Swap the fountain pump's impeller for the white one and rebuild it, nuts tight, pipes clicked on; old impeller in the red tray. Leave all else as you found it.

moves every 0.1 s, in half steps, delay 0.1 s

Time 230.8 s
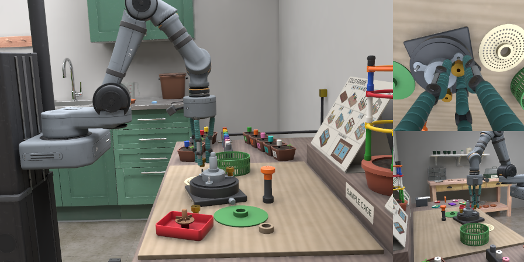C511 R505582561500600500432500573024e466464556

hold
hold
R500514500
R500524500
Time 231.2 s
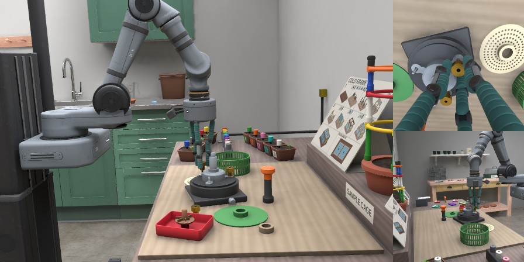C511 R505584561500600500432500573024e468465556

R502518501
hold
R500504500
hold
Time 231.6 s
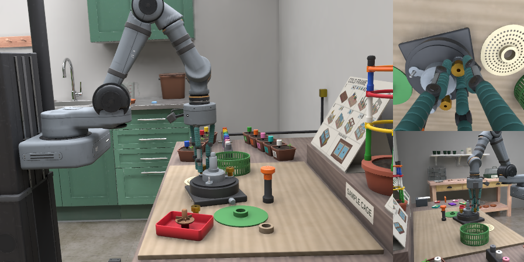C511 R504587561500600500432500573024e470466557

R502500501
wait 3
R502500501500500500510
R502502501500500500507
R500504500
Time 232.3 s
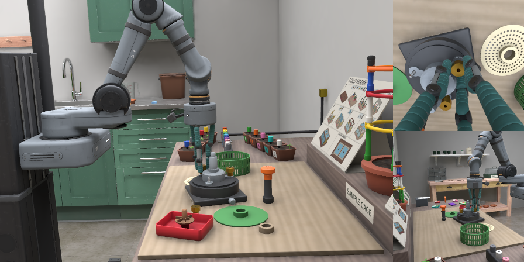C511 R504587561500600500432500573024e470466557

hold
hold
R500490500
R500478500500498500500
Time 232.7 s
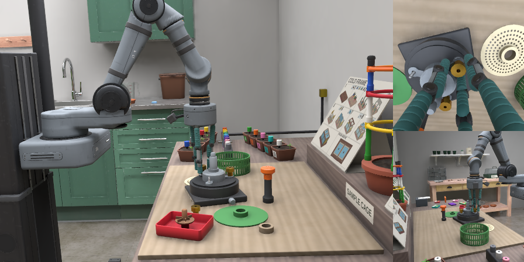C511 R504588561500600500432500573031e471466557

R500480500500476500500
R500492500500448500500
R500502500500434500500
R500504500500434500489
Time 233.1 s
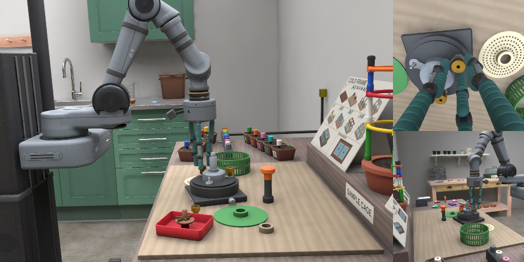C511 R505584561500600500419500559031e468465556

R500502500500454500500
hold
R500502500
hold
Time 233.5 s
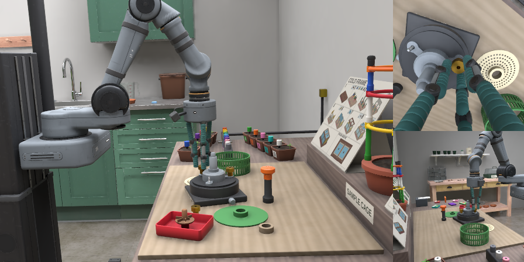C511 R504585561500600500404500529025e468465555

R500502500500500500500
R500502500500500500495
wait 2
R500502500500542500500
R500502500500584500500
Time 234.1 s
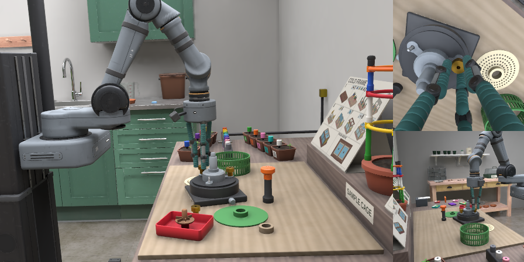C511 R504585561500600500405500532024e468465555

R500502500500602500500
R500502500500602500500
R500502500500602500500
R500502500500602500500
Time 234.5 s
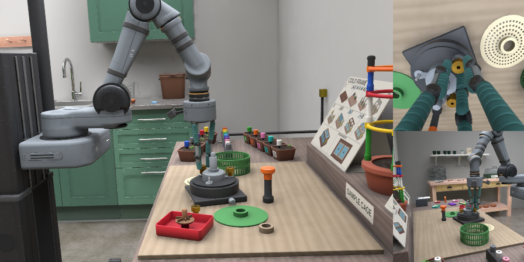C511 R504585561500600500452500588024e468465557

R500502500500602500500
R500502500500602500500
R500502500500602500500
R500502500500602500500
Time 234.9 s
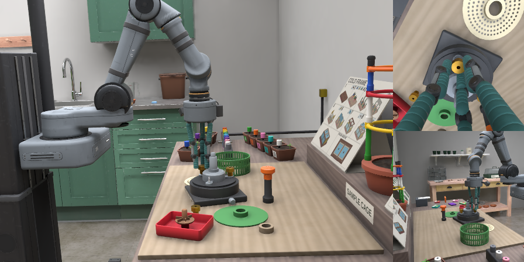C511 R504585561500600500526500597024e468465559

R500502500500604500500
R500502500500602500500
R500502500500602500500
R500502500500604500500
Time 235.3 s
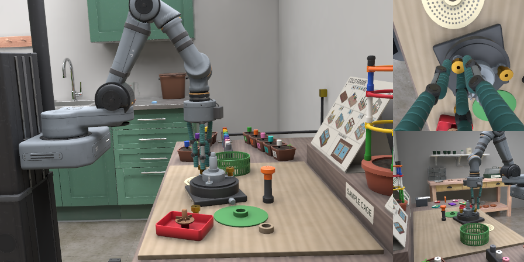C511 R504585561500600500585500552024e468465562

R500502500500602500500
R500502500500602500500
R500502500500602500500
R500500500500602500500
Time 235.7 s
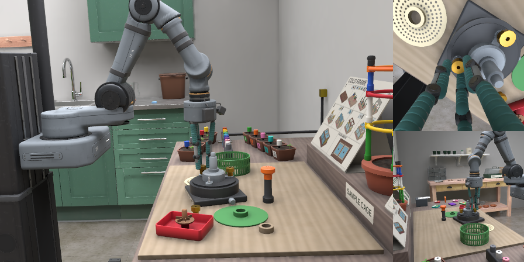C511 R504585561500600500598500479024e468465565

R500500500500602500500
R500500500500600500500
R500500500500600500500
R500500500500594500510
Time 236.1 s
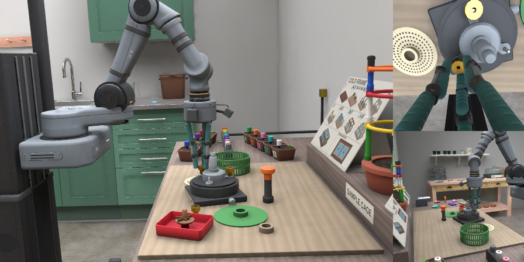C511 R504585561500600500556500417024e468466567

R500500500500558500506
R500500500500520500500
hold
R500502500500492500500
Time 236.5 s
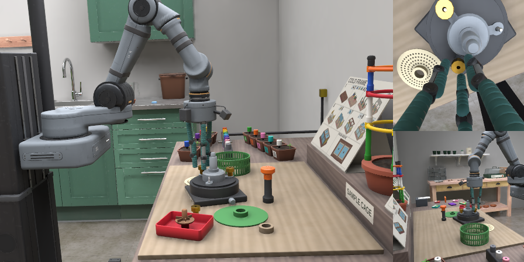C511 R504585561500600500523500403030e467466568

R500500500500454500500
R500500500500414500500
R500500500500394500500
R500500500500392500500
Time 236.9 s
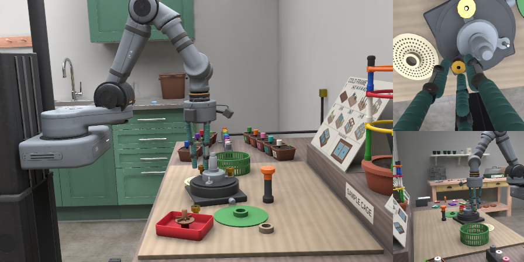C511 R504585561500600500562500421030e468466568

R500500500500392500500
R500500500500392500500
R501500498500392500500
R500500500500392500500
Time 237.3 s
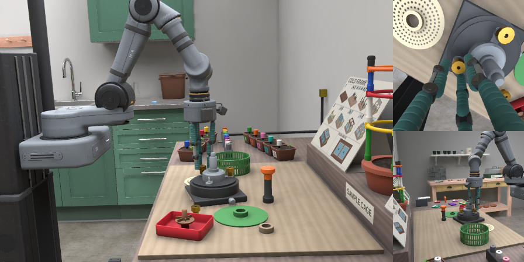C511 R504585561500600499600500491030e468465566

R500500500502392501500
R500498500502392501500
R500498500500392500500
R500500500500392500500
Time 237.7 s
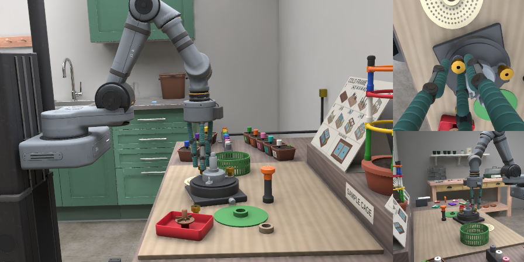C511 R504585561500600499575500567030e468465563

R500500500502392501500
R500500500502392501500
R500500500500392500500
R500500500500392500500
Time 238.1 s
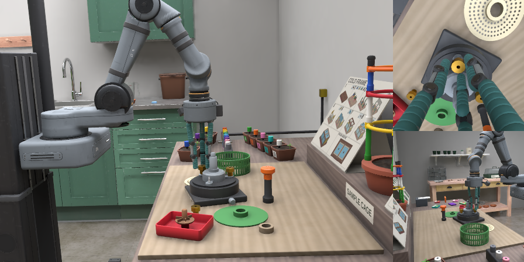C511 R505585561501600500502500600030e468465560

R500500500500392500500
R500500500500394500500
R500500500500392500500
R500500500499392502500
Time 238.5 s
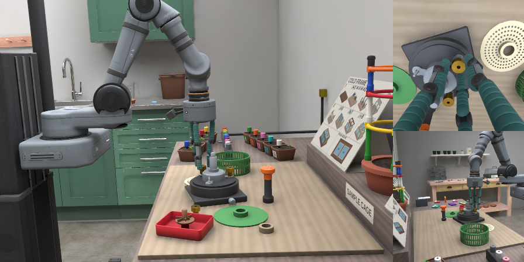C511 R504585561501600500429501570030e468465557

R500500500499392502500
R500500500502392501500
R500500500502392501500
R500500500500392500500
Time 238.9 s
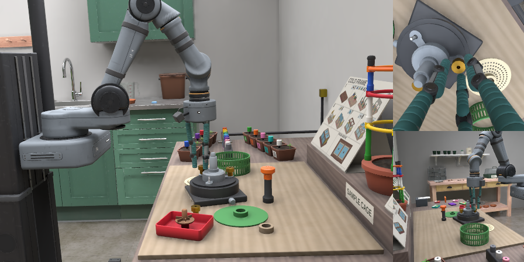C511 R504585561500600500400500496030e468465554

R500500500500394500500
R499500502500392500500
R500498500500392500500
R500498500500398500500
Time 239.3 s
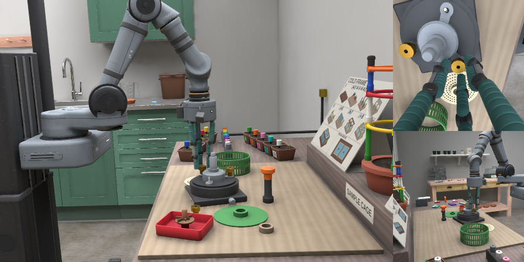C511 R504585561500600500434500425030e468466552

R500500500500420500500
R500502500500450500490
R500502500500478500500
R500502500
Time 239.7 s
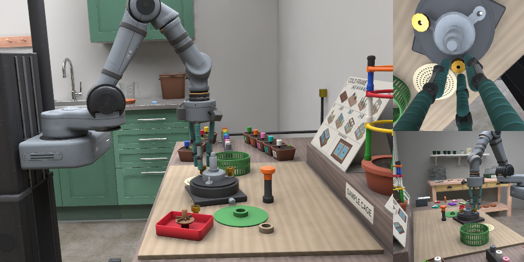C511 R504585561500600500480500402028e467466551

hold
hold
R500500500500500500494
hold
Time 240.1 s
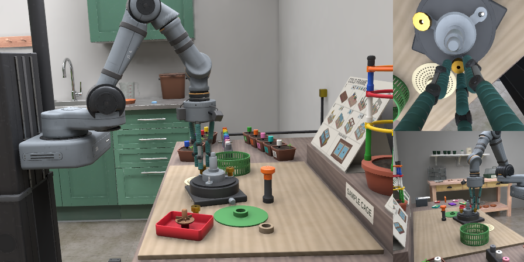C511 R504585561500600500481500402024e468466551

hold
R500500500500546500500
R500500500500592500500
R500500500500608500500
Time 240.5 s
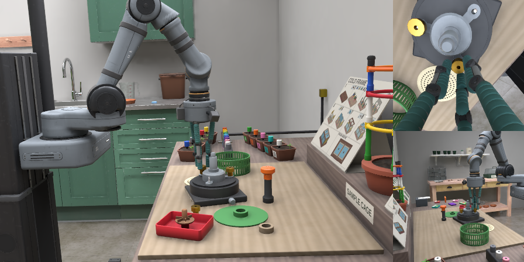C511 R504585561500600500459500409024e468466551

R500500500500608500500
R500500500500608500500
R500500500500610500500
R500500500500610500500
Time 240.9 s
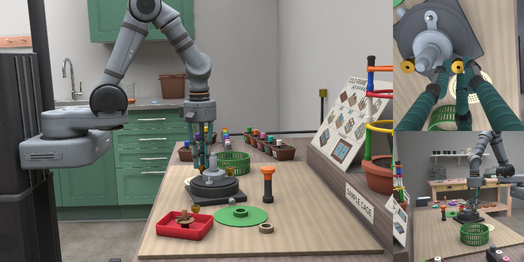C511 R504585561500600500405500468024e468466553

R500500500501610498500
R500500500501610498500
R500500500500608500500
R500500500500608500500
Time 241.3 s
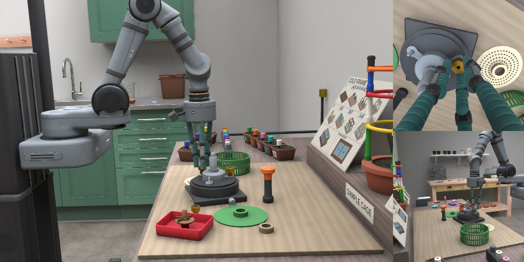C511 R504585561500600500412500548024e468465555

R500500500500608500500
R500500500500610500500
R500500500500610500500
R500500500500608500500
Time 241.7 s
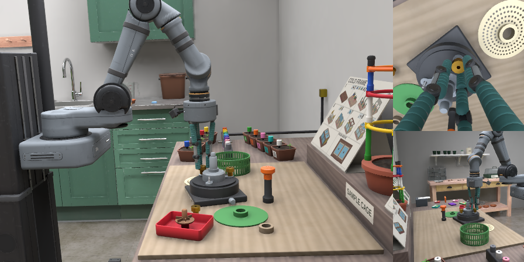C511 R504585561500600500476500597024e468465558

R500500500500608500500
R500500500500610500500
R500500500500608500500
R500500500500610500500
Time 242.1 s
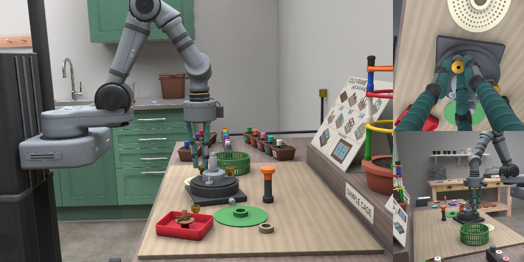C511 R504585561500600500554500584024e468465560

R500500500500610500500
R500500500500608500500
R500500500500608500500
R500500500500610500500
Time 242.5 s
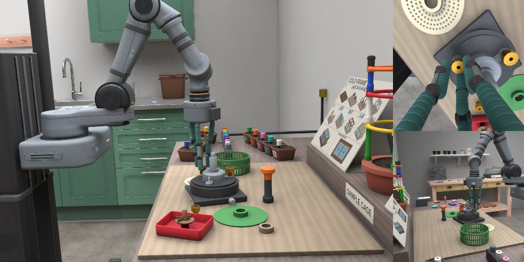C511 R504585561500600500598500518024e468465563

R500500500500610500500
R500500500500610500500
R500500500500608500500
R500500500500608500500
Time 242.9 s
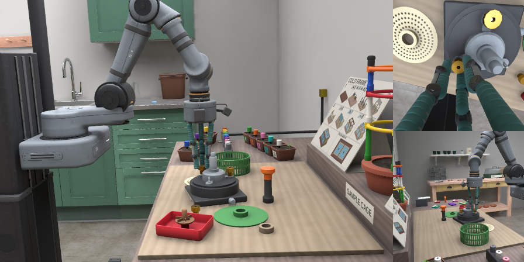C511 R504585561500600500579500439024e468465566

R500500500500602500510
R500500500500564500506
hold
hold
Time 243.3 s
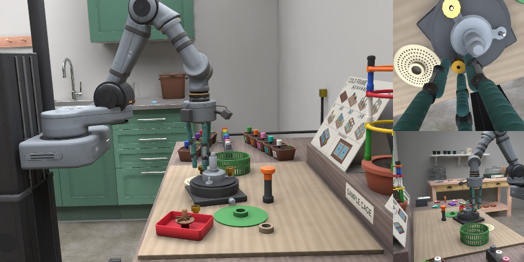C511 R504585561500600500532500405030e467466568

R500500500500492500500
R500500500500454500500
R500500500500412500500
R500500500500394500500
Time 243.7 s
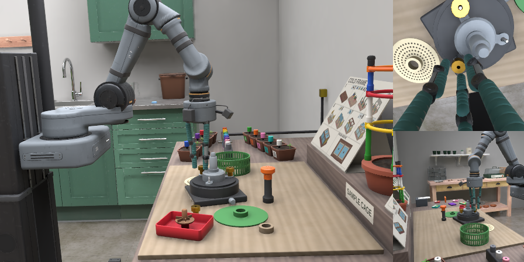C511 R504585561500600500553500415030e468466567

R500500500500390500500
R500500500500390500500
R500500500500392500500
R500500500500392500500
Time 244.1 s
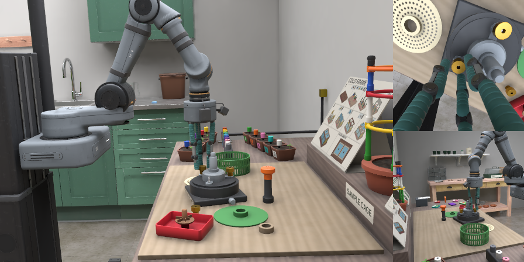C511 R504585561500600499598500481030e468465565

R500500500500390500500
R500500500502392501500
R500500500502392501500
R500500500500390500500
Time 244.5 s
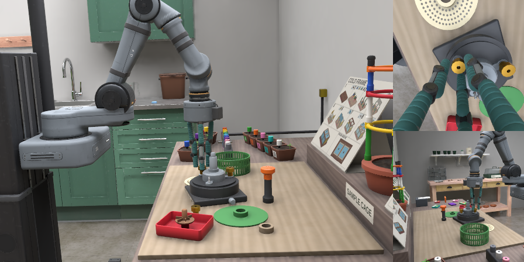C511 R504585561500600500580500559030e468465563

R500498500500390500500
R500498500502392501500
R500500500502392501500
R500502500500392500500
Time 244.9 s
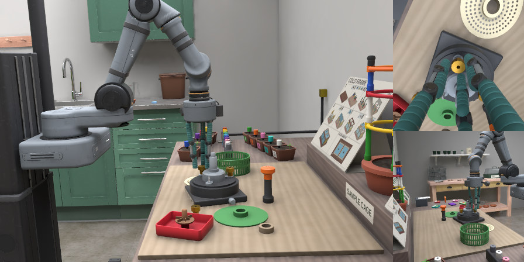C511 R504585561500600500511500599030e468465560

R500500500500392500500
R500500500500392500500
R500500500500390500500
R500500500500390500500
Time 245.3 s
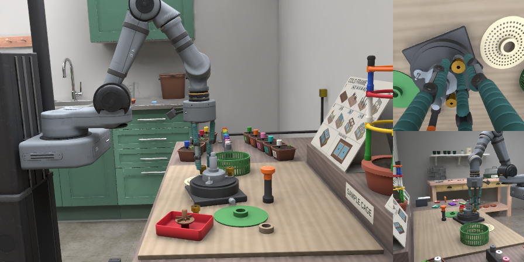C511 R504585561501600500434501576030e468465557

R500498500500392500500
R500498500500392500500
R500500500499390502500
R500500500499390502500
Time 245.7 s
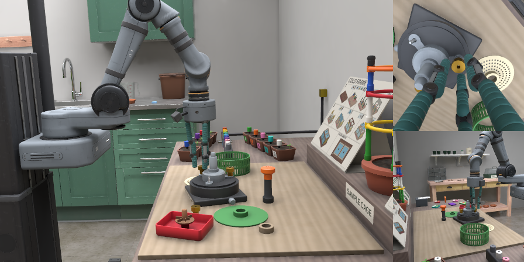C511 R504585561501600500400501503030e467465554

R500500500500392500500
R500500500500390500500
R500500500500392500500
R500500500500392500500
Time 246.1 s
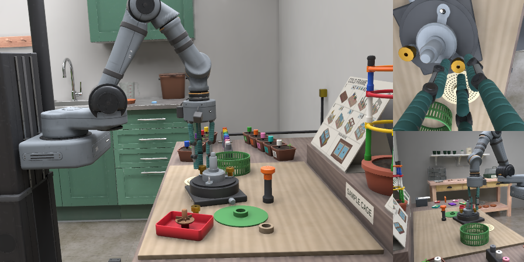C511 R504585561500600500430500429030e467466552

R500500500500396500500
R500500500500422500500
R500500500500450500490
R500502500500476500500
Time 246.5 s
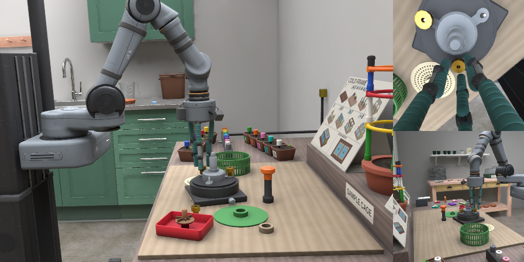C511 R504585561501600500489500401030e467466551

hold
hold
R500502500502544501500
R500502500502588501495
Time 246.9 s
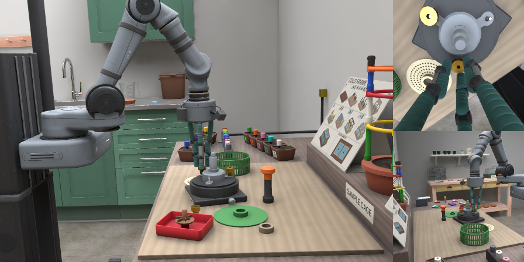C511 R504585561501600500492500400024e467466551

R500502500500604500500
R500502500500604500500
R500502500502604501500
R500502500502604501500
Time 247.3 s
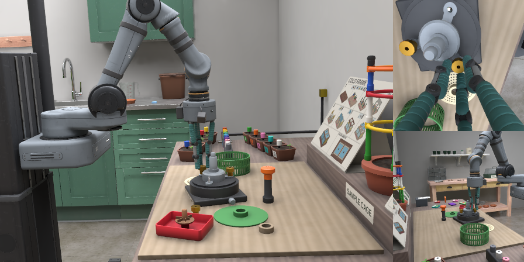C511 R504585561501600500425501434024e467466552

R500502500500606500500
R500502500500606500500
R500502500502604501500
R500502500502604501500
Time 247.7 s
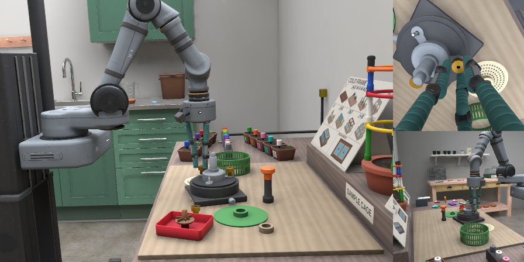C511 R504585561501600500400501507024e468465554

R500502500500606500500
R500502500500606500500
R500502500500604500500
R500502500500604500500
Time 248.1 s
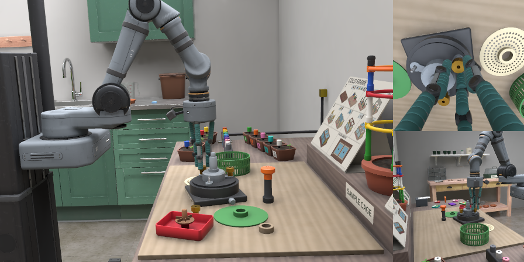C511 R504585561501600500435501576024e468465556

R500502500500604500500
R500502500500604500500
R500502500500604500500
R500502500500604500500
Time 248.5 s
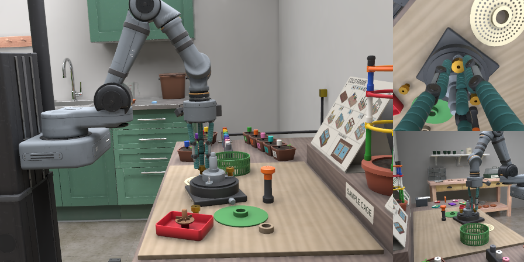C511 R504585561500600499507501600024e468465559

R500502500501604498500
R500502500501604498500
R500502500500604500500
R500502500500604500500
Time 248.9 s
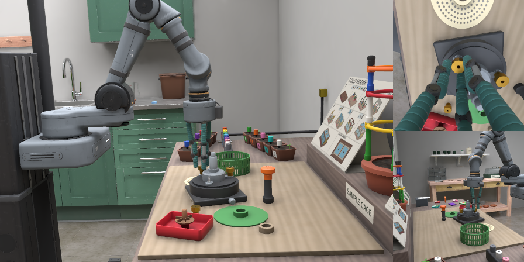C511 R504585561500600499576500565024e468465561

R500502500500606500500
R500500500500604500500
R500500500500604500500
R500502500501604498500
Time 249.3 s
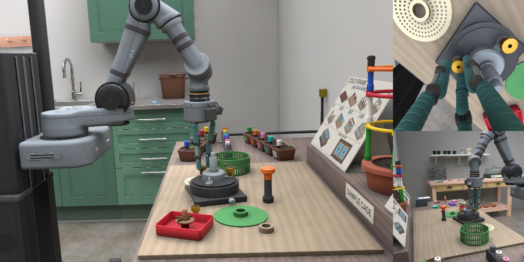C511 R504585561500600499600500492024e468465564

R500500500501604498500
R500500500500604500500
R500500500500604500500
R500500500500598500510
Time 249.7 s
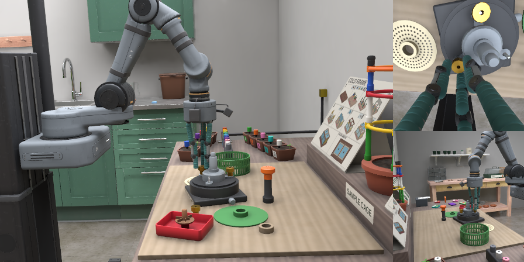C511 R504585561500600500565500424024e468465567

R500500500500562500506
hold
hold
R501500498500492500500
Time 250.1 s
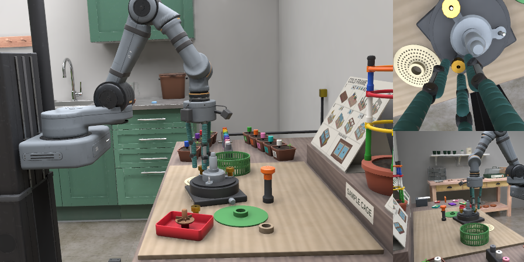C511 R504585561500600500533500406030e467466568

R500500500500454500500
R500500500500414500500
R500500500500394500500
R500500500500392500500
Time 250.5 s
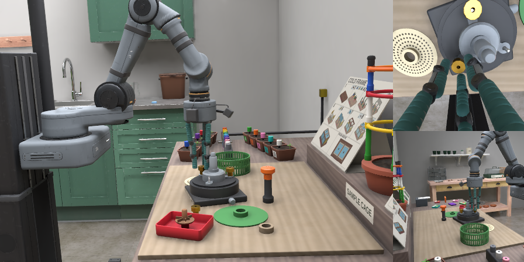C511 R504585561500600499569499428030e468465567

R500500500500392500500
R500500500500392500500
R500500500500392500500
R500500500502392501500
